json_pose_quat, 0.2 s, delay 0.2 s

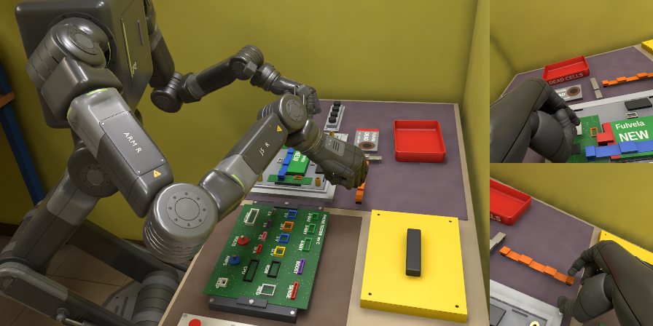R 497 -130 41, 10 28 -96, 96 -28 2, 20, tips 15 22 124, 16 72 125, 6 43 74, -9 40 66, -21 38 58. L 440 103 55, 22 -41 -88, -97 2 -25, 0, tips 21 -44 80, 17 -48 124, 6 -44 74, -10 -40 66, -22 -39 59. Base. Camera 362 -992 636, -7 85 -53, 99 2 -10
{"right": {"position": [0.497, -0.130, 0.041], "rotation": [0.080, -0.788, -0.597, -0.127], "gripper": 0.020, "thumb": [0.015, 0.022, 0.124], "index": [0.016, 0.072, 0.125], "middle": [0.006, 0.043, 0.074], "ring": [-0.009, 0.040, 0.066], "little": [-0.021, 0.038, 0.058]}, "left": {"position": [0.440, 0.103, 0.055], "rotation": [0.062, 0.661, -0.710, 0.233], "gripper": 0.000, "thumb": [0.021, -0.044, 0.080], "index": [0.017, -0.048, 0.124], "middle": [0.006, -0.044, 0.074], "ring": [-0.010, -0.040, 0.066], "little": [-0.022, -0.039, 0.059]}, "base": [0.000, 0.000, 0.000]}

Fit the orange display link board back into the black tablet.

{"right": {"position": [0.522, -0.144, 0.029], "rotation": [0.079, -0.789, -0.596, -0.128], "gripper": 0.021, "ring": [-0.010, 0.040, 0.065], "little": [-0.021, 0.039, 0.060]}, "left": {"position": [0.440, 0.103, 0.054], "thumb": [0.021, -0.045, 0.080], "index": [0.017, -0.048, 0.125], "ring": [-0.010, -0.040, 0.067]}}
